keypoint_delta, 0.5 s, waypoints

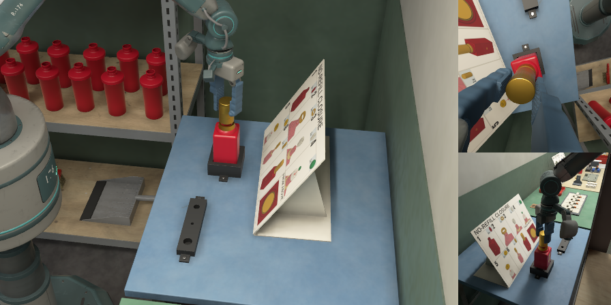R -21 955 1340, 0 100 -2, -77 1 63, 39. Base. Camera 1955, 0 64 77, 100 0 0

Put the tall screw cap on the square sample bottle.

R520503506443500493555499514 B500500500
